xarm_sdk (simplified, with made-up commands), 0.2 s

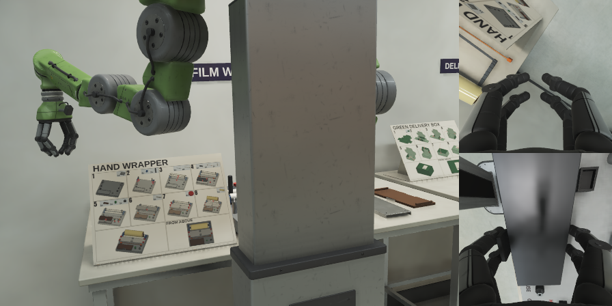R 357 -167 90, -6 3 -100, 100 -1 -6, 102, tips 18 -58 147, 18 59 147, -18 60 147, -18 -58 147. L 503 492 312, 0 0 -100, -56 83 0, 19, tips 18 17 146, 18 -17 146, -18 -17 146, -18 17 146. Base. Camera -736 344 462, 94 -30 -15, -31 -95 -4
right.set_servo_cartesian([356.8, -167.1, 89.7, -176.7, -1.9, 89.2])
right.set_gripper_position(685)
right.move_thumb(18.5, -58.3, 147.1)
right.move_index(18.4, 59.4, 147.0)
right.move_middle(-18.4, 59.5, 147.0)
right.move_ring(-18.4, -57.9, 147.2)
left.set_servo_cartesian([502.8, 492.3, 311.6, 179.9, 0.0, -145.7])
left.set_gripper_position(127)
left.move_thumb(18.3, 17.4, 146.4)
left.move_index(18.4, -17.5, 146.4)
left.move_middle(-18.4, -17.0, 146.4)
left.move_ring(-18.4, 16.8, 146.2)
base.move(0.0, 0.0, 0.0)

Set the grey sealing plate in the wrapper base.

right.set_servo_cartesian([356.7, -167.1, 89.9, -176.7, -1.9, 89.2])
right.set_gripper_position(585)
right.move_thumb(18.5, -32.3, 147.1)
right.move_index(18.4, 17.4, 144.1)
right.move_middle(-18.4, 17.6, 144.0)
right.move_ring(-18.4, -17.0, 144.2)
left.set_servo_cartesian([502.5, 492.4, 311.7, 180.0, 0.0, -145.7])
left.move_thumb(18.3, 18.1, 146.2)
left.move_index(18.4, -17.4, 146.5)
left.move_middle(-18.4, -17.9, 146.2)
left.move_ring(-18.4, 17.2, 146.4)
base.move(0.0, -0.1, 0.0)
